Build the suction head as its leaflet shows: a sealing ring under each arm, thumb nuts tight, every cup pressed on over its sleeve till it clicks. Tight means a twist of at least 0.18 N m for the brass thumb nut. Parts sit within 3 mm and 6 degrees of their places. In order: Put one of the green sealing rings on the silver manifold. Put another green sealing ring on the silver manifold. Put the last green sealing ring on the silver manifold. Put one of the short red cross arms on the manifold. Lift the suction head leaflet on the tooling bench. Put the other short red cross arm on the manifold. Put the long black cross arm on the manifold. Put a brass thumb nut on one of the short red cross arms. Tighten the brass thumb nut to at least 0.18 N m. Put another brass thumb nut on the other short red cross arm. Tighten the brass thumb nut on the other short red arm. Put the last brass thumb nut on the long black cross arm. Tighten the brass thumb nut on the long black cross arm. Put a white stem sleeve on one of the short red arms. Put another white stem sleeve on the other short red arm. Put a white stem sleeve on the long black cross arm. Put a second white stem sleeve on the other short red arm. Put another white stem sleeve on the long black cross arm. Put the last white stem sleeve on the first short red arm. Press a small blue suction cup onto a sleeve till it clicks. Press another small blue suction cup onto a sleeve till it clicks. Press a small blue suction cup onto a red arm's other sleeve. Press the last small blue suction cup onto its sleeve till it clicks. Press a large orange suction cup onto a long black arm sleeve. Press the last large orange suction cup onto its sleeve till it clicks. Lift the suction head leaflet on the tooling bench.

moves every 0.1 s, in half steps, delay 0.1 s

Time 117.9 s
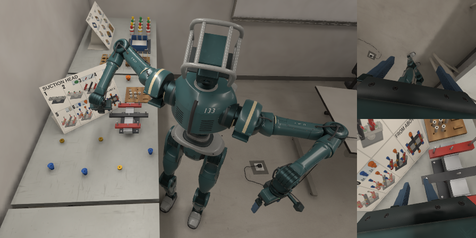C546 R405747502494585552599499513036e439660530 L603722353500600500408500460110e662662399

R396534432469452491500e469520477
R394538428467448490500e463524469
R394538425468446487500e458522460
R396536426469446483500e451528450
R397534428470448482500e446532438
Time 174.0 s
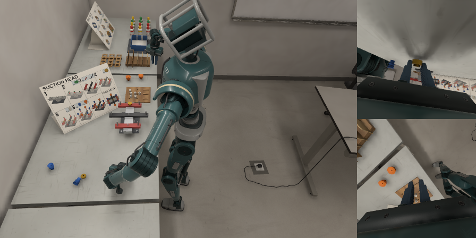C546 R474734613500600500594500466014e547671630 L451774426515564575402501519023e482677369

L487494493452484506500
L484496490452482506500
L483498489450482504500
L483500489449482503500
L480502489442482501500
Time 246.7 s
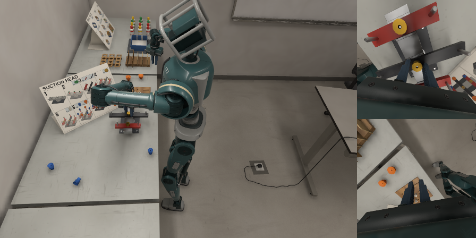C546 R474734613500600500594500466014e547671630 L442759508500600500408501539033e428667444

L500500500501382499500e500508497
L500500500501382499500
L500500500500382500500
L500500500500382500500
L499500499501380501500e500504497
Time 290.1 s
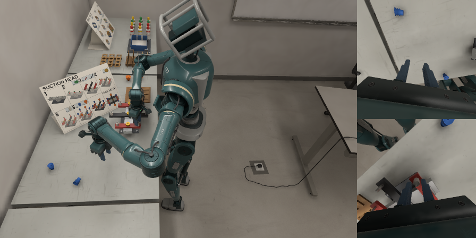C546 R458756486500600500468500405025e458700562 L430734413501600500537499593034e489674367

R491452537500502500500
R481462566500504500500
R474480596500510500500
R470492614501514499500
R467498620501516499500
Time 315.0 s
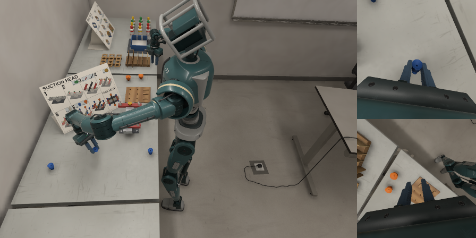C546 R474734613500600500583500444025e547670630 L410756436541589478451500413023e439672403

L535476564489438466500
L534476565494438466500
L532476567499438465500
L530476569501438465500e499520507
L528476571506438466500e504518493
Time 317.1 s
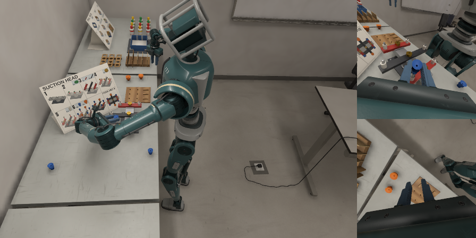C546 R474734613500600500583500444025e547670630 L430744486566534567571500430023e440688404

L500510500
L500510500
L500510500
L500512500
L500512500
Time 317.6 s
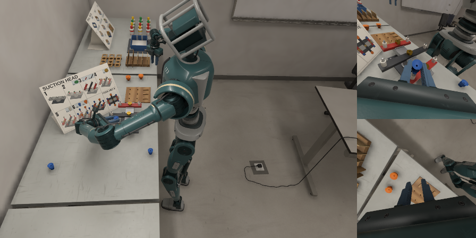C546 R474734613500600500583500444025e547670630 L429746486566534567571500430023e440689405

L500510500
L500514500
L500518500
L501522499
L501524499
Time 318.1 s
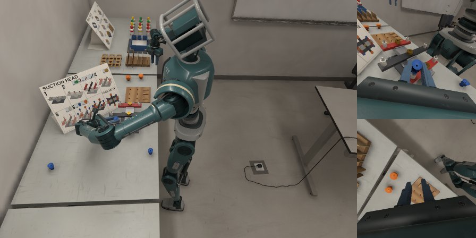C546 R474734613500600500583500444025e547670630 L429747486567533567571500429023e440690406

L501520499
L500516500
L500518500
L501520499
L500524497
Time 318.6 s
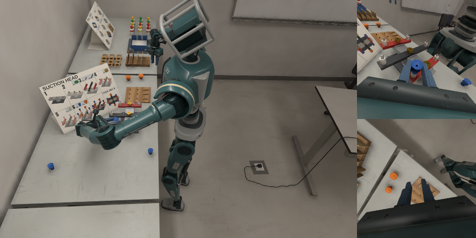C546 R474734613500600500583500444025e547670630 L429749486566533567571501429027e440691407

L500526497
L500530497
L499502499497500500500
L499502499496498501500
hold
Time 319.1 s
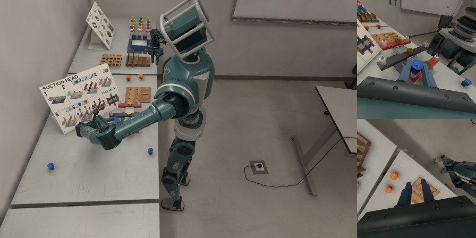C546 R474734613500600500583500444025e547670630 L429749486567532567571501429027e440692407

hold
hold
L497502497499500499500
L497502497497500500500
L497498497
L497496497
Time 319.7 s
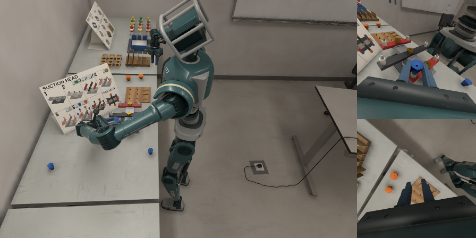C546 R474734613500600500583500444025e547670630 L430749486566534567571501429027e440691406

hold
hold
L500500500500500500500
hold
hold
hold
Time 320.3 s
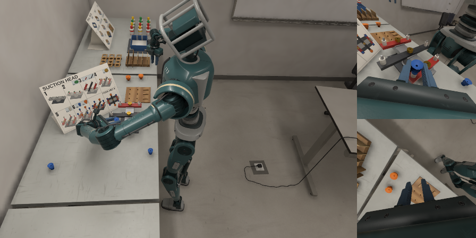C546 R474734613500600500583500444025e547670630 L430749486566535567571501429027e440691406

L499500499500500500513
L499498499499500499500
L497496497
hold
L500498500
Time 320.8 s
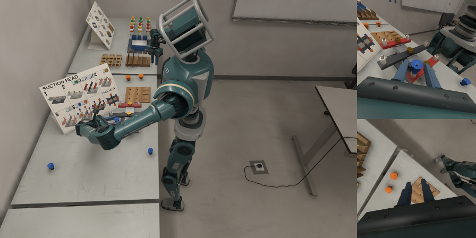C546 R474734613500600500583500444025e547670630 L429749486566535567571500429040e440691406

L500490500
L501476499
L501458499
L507450496499500501500
L526458480496500504500
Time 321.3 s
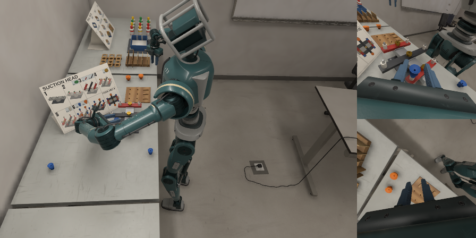C546 R474734613500600500583500444025e547670630 L429742486566535567571500430040e440688404

L545476461493502507500
L567502439486508514500
L582520427479510521500
L589530422474512525500
L591536418473514530500
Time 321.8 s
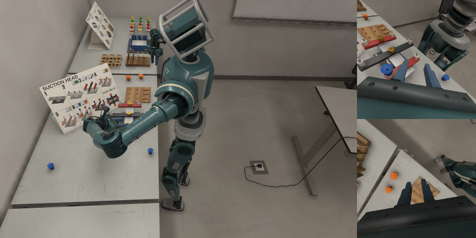C546 R474734613500600500583500444025e547670630 L446741472563551558567500426040e450680389

L589540417473514530500
L586544420476512530500
L579552427479512527500
L567558437482510524500
L547558456487508516500
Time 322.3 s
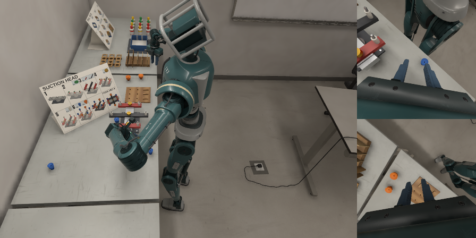C546 R474734613500600500583500444025e547670630 L469753451551577537559500419040e470675373

L530552473493504507500
L514540486496502504500
L504526493
L500512497
L500504500
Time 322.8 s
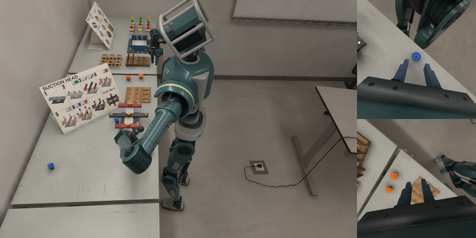C546 R474734613500600500583500444025e547670630 L474764446547582532557500418040e475677371

hold
hold
L506510506
L513524513501502499500
L520534517
L521536518
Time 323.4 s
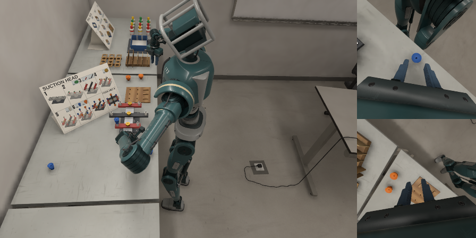C546 R474734613500600500583500444025e547670630 L476766447548582532556500417040e472678373

L518532516
L516528510
L511518506
L507510504500500500475
L503506503
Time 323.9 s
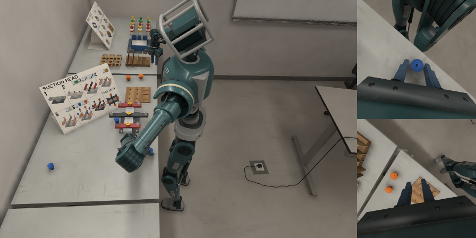C546 R474734613500600500583500444025e547670630 L480774451548582532556500417040e467682376

L501504501
hold
hold
hold
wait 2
L500490500500500500490
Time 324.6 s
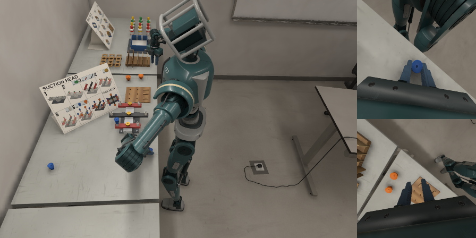C546 R474734613500600500583500444025e547670630 L481775451548582532556500417023e466683376

L500478503
L494456508
L489436520
L474424542
L463420565
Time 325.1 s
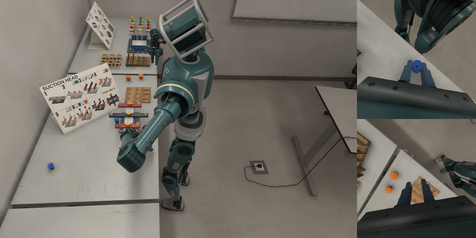C546 R474734613500600500583500444025e547670630 L479766453548582532556500417023e469680375

L452424582
L447432592
L446442593
L450450589
L457468576
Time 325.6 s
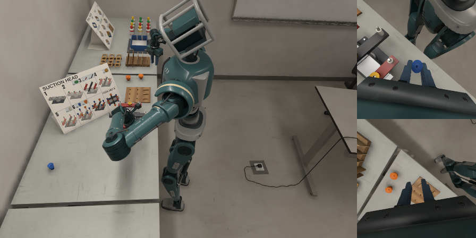C546 R474734613500600500583500444025e547670630 L467747474548582531556499417023e452678387

L464488561
L477506537
L490516516
L497512503
L500504500501500501500
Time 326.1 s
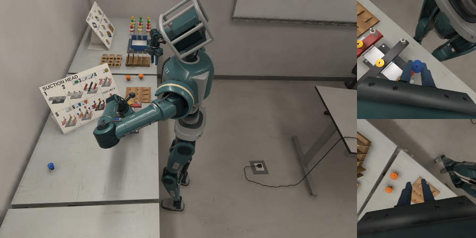C546 R474734613500600500583500444025e547670630 L459744487548582531556499417023e442678399

hold
hold
L500502500
L501504499
L503506500
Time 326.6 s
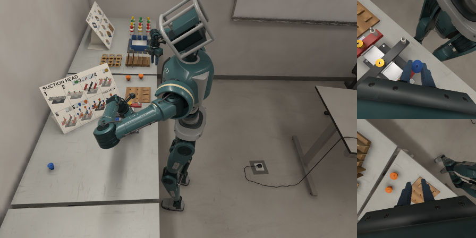C546 R474734613500600500583500444025e547670630 L459745487548582532556500417023e442678399

L501508501
L500510500
L499510499
L500510500
L500512500
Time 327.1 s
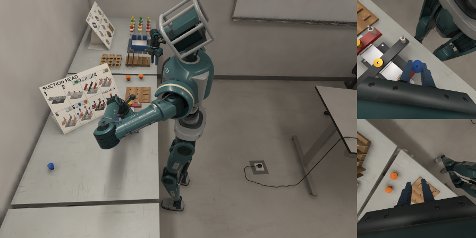C546 R474734613500600500583500444025e547670630 L459747487548582532556500417023e442679399

L500512500e497498503
L500510500
L500514500
L500518500
L501522499
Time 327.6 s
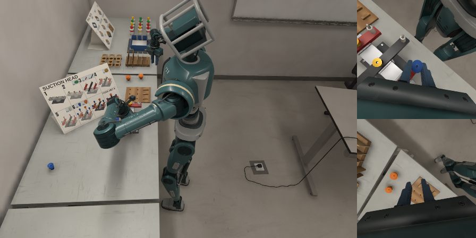C546 R474734613500600500583500444025e547670630 L459749488548581532556500417023e442680399

L501516499
L501512499
L500514500
L500518500
L500520500
L501524499
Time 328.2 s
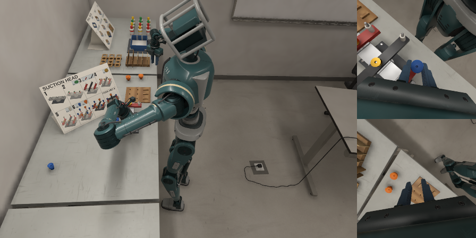C546 R474734613500600500583500444025e547670630 L459751488548581533556501417027e442681400

L501526499
L500502500
hold
hold
hold
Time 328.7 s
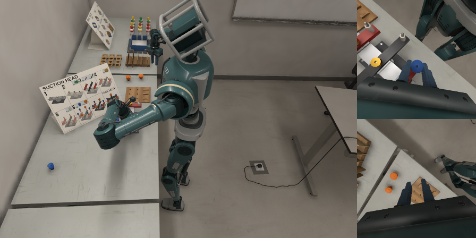C546 R474734613500600500583500444025e547671630 L459751488548582533556501417028e442681399

hold
hold
L500498500
L500494500
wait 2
L500500500500500500500
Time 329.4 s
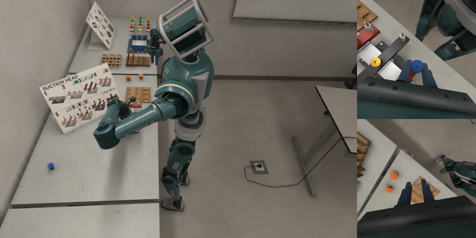C546 R474734613500600500583500444025e547671630 L459751488547582532556501417028e442681400

hold
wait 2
L500498500500500500512
hold
L500496500499498499500
hold
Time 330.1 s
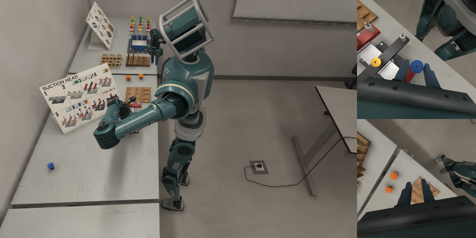C546 R474734613500600500583500444025e547671630 L459751488547582532556501417040e442680400

L500494500
L501486499
L500470500
L499450499
L490444493500504500500
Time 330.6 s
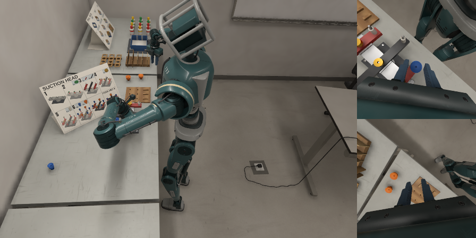C546 R474734613500600500583500444025e547671630 L459746487548582532556500417040e442679399

L470456479500512500500
L446476463500524500500
L428500448499542501500
L421514440497560503500
L425520442499572504500
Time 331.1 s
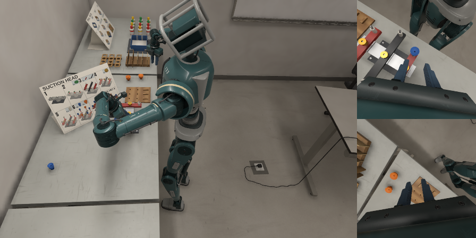C546 R474734613500600500583500444025e547671630 L447739478553583520535500406040e442675398

L429520446499576504500
L431520448497576506500
L429520446499576507500e476492547
L428520448500576506500
L427520449500578506500
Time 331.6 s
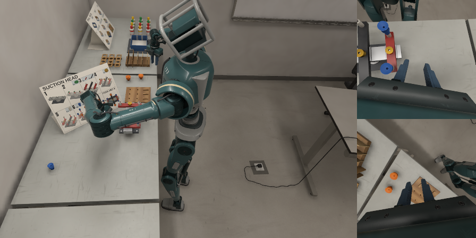C546 R474734613500600500583500444025e547671630 L428744464550585483468500405040e435675409

L427520449501578504500
L425518450501576504500
L424518452503576506500
L422520453503576506500
L421520455504578504500
